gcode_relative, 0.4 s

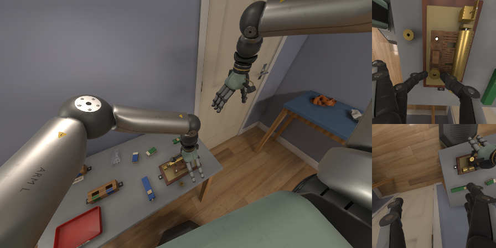R 502 -379 350, 0 0 -100, 0 100 0, 126, tips 0 -75 145, 23 74 147, 0 74 147, -23 74 147. L 429 -148 65, 0 0 -100, 99 16 0, 24, tips 0 22 145, 23 -98 133, 0 -20 147, -23 -102 130. Base. Camera 132 -30 689, 66 -23 -71, -34 -94 0

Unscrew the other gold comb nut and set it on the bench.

T2 G91 G1 X0.1 Y1.2 Z1.5 A0.0 B0.1 C-45.2 S23.8
